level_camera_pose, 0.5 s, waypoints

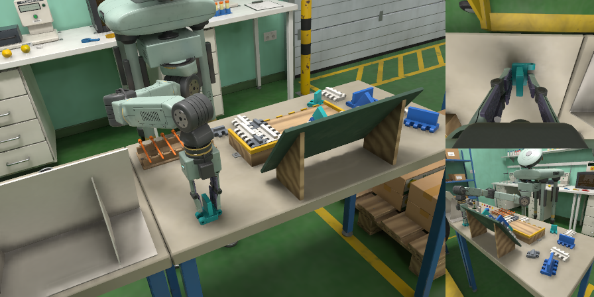R -100 577 724, 0 100 0, -91 0 -41, 31. Base. Camera 1462, -5 51 86, 99 10 0
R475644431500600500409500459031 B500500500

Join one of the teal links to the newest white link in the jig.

R475644431500600500408500460000
